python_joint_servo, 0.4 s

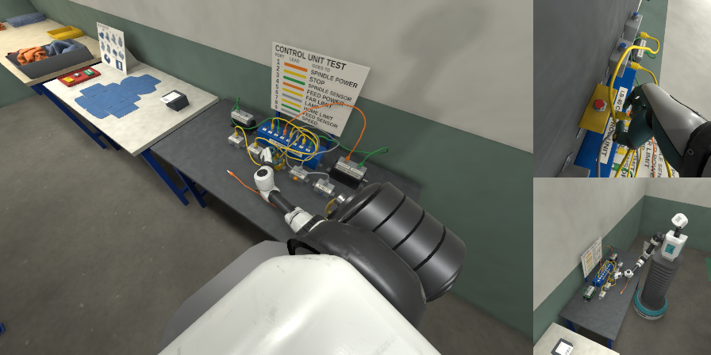R joints 6 13 63 -78 -42 33, 478 -475 64, 3 -93 -35, 100 0 9, 15, tips 16 27 107, 17 68 108, 7 45 68, -10 41 62, -22 40 56. Torso joints 438. Base. Head -39 55. Camera 47 -51 730, 44 -36 -82, -63 -77 0
arm.servo_j([0.102, 0.234, 1.103, -1.370, -0.736, 0.569])
arm.gripper.move(0.015)
arm.move_thumb(0.016, 0.027, 0.107)
arm.move_index(0.017, 0.068, 0.108)
arm.move_middle(0.007, 0.045, 0.068)
arm.move_ring(-0.010, 0.041, 0.062)
arm.move_little(-0.022, 0.040, 0.056)
torso.move(0.438)
base.move(0.000, 0.000, 0.000)
head.move(-0.686, 0.959)

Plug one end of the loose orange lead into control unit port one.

arm.servo_j([0.082, 0.140, 1.257, -1.327, -0.811, 0.395])
arm.gripper.move(0.043)
arm.move_thumb(0.014, 0.007, 0.119)
arm.move_index(0.015, 0.087, 0.120)
arm.move_middle(0.007, 0.043, 0.074)
arm.move_ring(-0.010, 0.041, 0.065)
arm.move_little(-0.022, 0.039, 0.059)
